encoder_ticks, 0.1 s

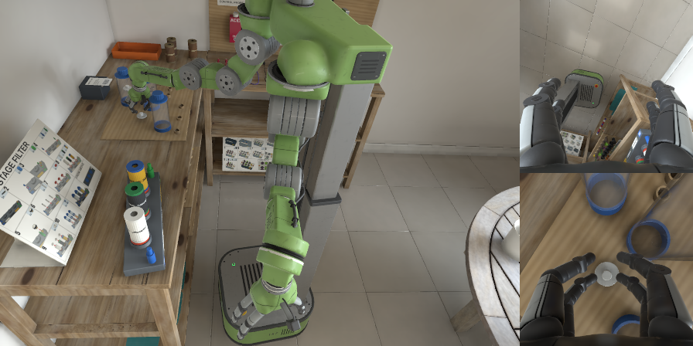R joints 41 30 35 16 8 -70 136, 541 -652 63, 18 -38 -91, -90 -44 1, 30, tips 18 -23 146, 18 23 146, -18 23 147, -18 -23 147. L joints 73 -43 96 65 105 165 -137, 180 509 222, 0 0 -100, 98 20 0, 126, tips 18 74 147, 18 -74 147, -18 -74 147, -18 74 147. Torso joints 830. Base. Camera 324 814 965, -20 -70 -68, -98 21 8
2513,2389,2451,2233,2138,1257,3593,30,18,-23,146,18,23,146,-18,23,147,-18,-23,147,2874,1559,3144,2786,3241,3925,494,126,18,74,147,18,-74,147,-18,-74,147,-18,74,147,830,0,0,2048

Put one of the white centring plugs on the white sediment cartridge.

2513,2403,2418,2229,2126,1284,3590,25,18,-20,146,18,19,145,-18,19,146,-18,-19,146,2874,1559,3144,2786,3241,3925,495,126,18,74,147,18,-74,147,-18,-74,147,-18,74,147,830,0,0,2048
